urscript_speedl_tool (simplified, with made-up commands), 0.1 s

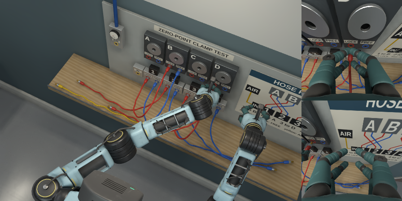R 412 1235 720, 28 53 80, 95 0 -33, 17, tips 19 -17 131, 19 17 131, -19 17 131, -19 -17 131. L 267 1267 834, 33 62 72, 91 0 -41, 0, tips 19 1 131, 19 -8 132, -19 -14 131, -19 5 131. Base. Camera 1559, 2 85 53, 100 -2 0

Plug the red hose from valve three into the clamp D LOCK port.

right: speedl(in_tool([0.002, -0.009, 0.002, 0.00, 0.00, 0.00]), a=5)
right: rq_move(216)
right: set_thumb([0.000, 0.000, 0.000])
right: set_index([0.000, 0.000, 0.000])
right: set_middle([0.000, 0.000, 0.000])
right: set_ring([0.000, 0.000, 0.000])
left: speedl(in_tool([0.000, -0.012, -0.003, 0.00, 0.00, 0.00]), a=5)
left: rq_move(255)
left: set_thumb([0.000, 0.000, 0.000])
left: set_index([0.000, 0.000, 0.000])
left: set_middle([0.000, 0.000, 0.000])
left: set_ring([0.000, 0.000, 0.000])
set_base([0.000, 0.000, 0.00])
